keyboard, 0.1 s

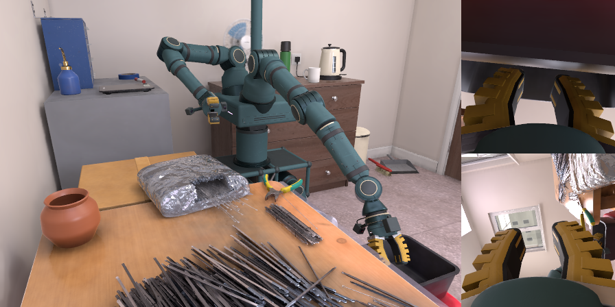R -61 240 1109, 16 0 -99, 0 100 0, 33. L 417 558 705, 17 75 -65, 97 0 25, 32. Camera 1104, -1 33 94, 100 2 0

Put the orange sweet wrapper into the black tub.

R> x2 L> r11 w3 x2
